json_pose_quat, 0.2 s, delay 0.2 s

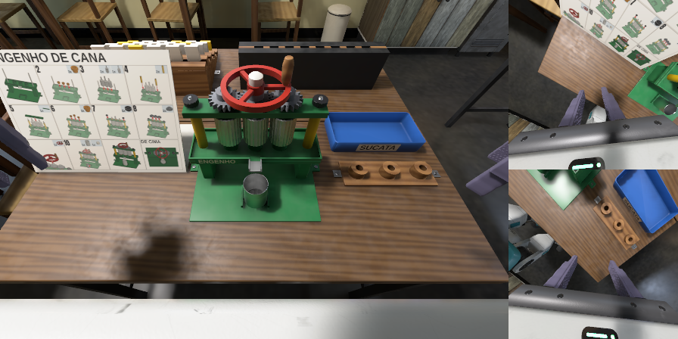R 334 -366 234, 0 0 -100, 64 -77 0, 77. L 337 365 233, 0 0 -100, 64 -77 0, 41. Base. Head 0 55. Camera 142 0 509, 57 0 -82, 0 -100 0
{"right": {"position": [0.334, -0.366, 0.234], "rotation": [0.001, 0.941, 0.339, 0.000], "gripper": 0.077}, "left": {"position": [0.337, 0.365, 0.233], "rotation": [0.002, 0.939, 0.343, -0.002], "gripper": 0.041}, "base": [0.000, 0.000, 0.000], "head": [0.000, 0.961]}

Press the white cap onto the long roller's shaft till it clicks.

{"done": true}
